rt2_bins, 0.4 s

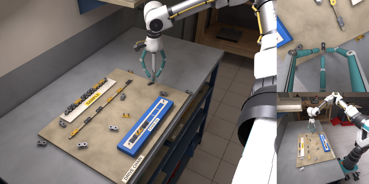R 525 -432 53, 0 0 -100, 54 -84 0, 24, tips 0 -19 200, 16 9 200, -16 9 200. Base. Camera 104 314 694, 43 -63 -65, -84 -54 -3

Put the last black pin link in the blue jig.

0 129 129 120 128 128 131 233 128 133 128 124 126 128 132 127 128 128 128 128
